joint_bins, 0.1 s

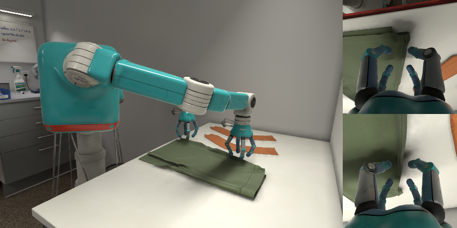R joints 69 32 -64 54 75 -83 54, 591 -233 843, 1 0 -100, 93 -37 1, 50, tips 0 -32 123, 32 0 123, 0 32 123, -32 0 123. L joints 66 19 -64 81 66 -91 -31, 458 35 845, 0 -1 -100, 19 98 -1, 50, tips 0 32 123, 31 0 123, 0 -32 123, -32 0 123. Torso joints 454. Base. Camera 105 -941 1177, 26 94 -21, 96 -26 2

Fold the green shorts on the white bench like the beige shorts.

128 127 128 127 128 129 127 100 128 128 128 128 128 128 128 128 128 128 128 128 127 128 128 127 127 129 127 101 128 128 128 128 128 128 128 128 128 128 128 128 128 128 128 128
